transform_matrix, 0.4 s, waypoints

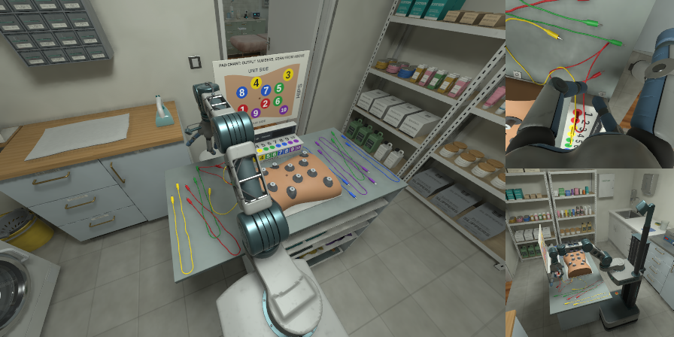R 700 44 1026, 0 0 -100, 87 -50 0, 19, tips 0 -19 158, 124 0 138, 0 19 157, -124 0 138. Base. Camera 15 132 1570, 65 -27 -71, -38 -93 0
matrix: 0.498 0.867 0.003 0.700 0.867 -0.498 0.005 0.044 0.006 0.000 -1.000 1.026; gripper: 0.019; thumb: 0.000 -0.019 0.158; index: 0.124 0.000 0.138; middle: 0.000 0.019 0.157; ring: -0.124 0.000 0.138
base: 0.000 0.000 0.000

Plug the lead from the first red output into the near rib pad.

matrix: 0.730 0.684 0.010 0.714 0.684 -0.730 0.000 0.029 0.008 0.007 -1.000 0.974; gripper: 0.020
